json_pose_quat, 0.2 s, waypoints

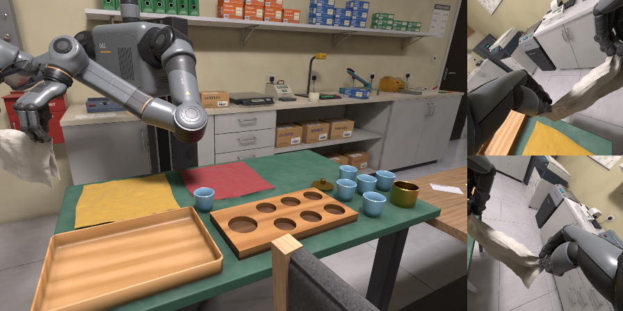R 520 -48 198, -2 5 -100, 95 31 0, 0, tips 17 42 122, 24 56 124, 6 55 123, -13 53 121. L 473 127 196, 1 -5 -100, -98 -20 0, 0, tips 15 -40 124, 24 -53 126, 6 -52 125, -13 -48 121. Base. Camera 780 882 381, -80 -49 -34, -53 85 1
{"right": {"position": [0.520, -0.048, 0.198], "rotation": [0.024, -0.586, -0.810, -0.016], "gripper": 0.000, "thumb": [0.017, 0.042, 0.122], "index": [0.024, 0.056, 0.124], "middle": [0.006, 0.055, 0.123], "ring": [-0.013, 0.053, 0.121]}, "left": {"position": [0.473, 0.127, 0.196], "rotation": [0.013, 0.775, -0.631, 0.020], "gripper": 0.000, "thumb": [0.015, -0.040, 0.124], "index": [0.024, -0.053, 0.126], "middle": [0.006, -0.052, 0.125], "ring": [-0.013, -0.048, 0.121]}, "base": [0.000, 0.000, 0.000]}

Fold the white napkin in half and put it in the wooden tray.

{"right": {"thumb": [0.018, 0.049, 0.119], "index": [0.024, 0.051, 0.122], "middle": [0.006, 0.054, 0.123]}, "left": {"thumb": [0.019, -0.057, 0.118], "index": [0.023, -0.042, 0.122], "middle": [0.006, -0.048, 0.123]}, "base": [0.001, 0.000, 0.127]}
